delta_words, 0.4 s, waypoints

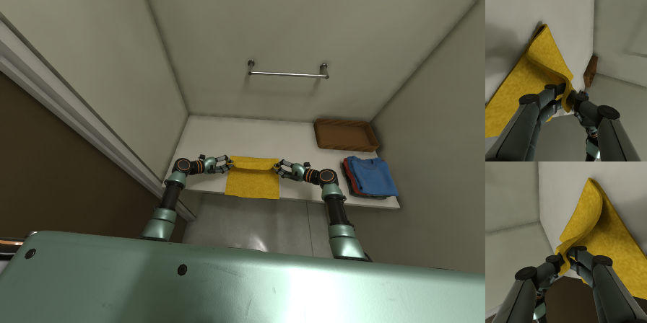R 168 678 407, -70 47 54, 27 87 -41, 0, tips 0 -6 145, 12 3 147, -12 5 147. L -64 678 427, 78 47 41, 34 -87 35, 0, tips 0 9 146, 12 -5 148, -12 -3 145. Base. Head 5 57. Camera 790, 0 84 54, 100 0 0

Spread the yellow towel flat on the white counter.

R left 2 down 28 near 31 tipnear 2 ccw 3 tipright 6t500530480i500475485m500476486 L left 2 down 28 near 31 tipnear 1 cw 3 tipleft 6t500469480i500526484m500521488 B500500500
